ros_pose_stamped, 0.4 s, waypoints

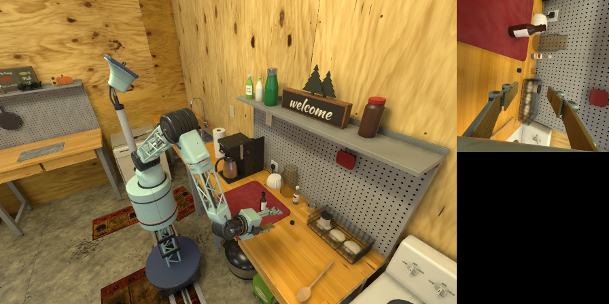R 508 -717 1147, 89 6 -45, 45 -1 89, 83. Base. Camera -47 -1288 2033, 41 76 -51, 86 -50 -6
pose: {position: {x: 0.5076, y: -0.7172, z: 1.1475}, orientation: {x: 0.595, y: 0.608, z: 0.390, w: 0.352}}
gripper: {position: 0.0833}
base: {forward: 0.0000, left: 0.0000, turn_left: 0.000}

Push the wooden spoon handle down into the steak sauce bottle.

pose: {position: {x: 0.4981, y: -0.7948, z: 1.1492}, orientation: {x: 0.397, y: 0.755, z: 0.284, w: 0.437}}
gripper: {position: 0.0455}
base: {forward: 0.0001, left: -0.0006, turn_left: 0.000}
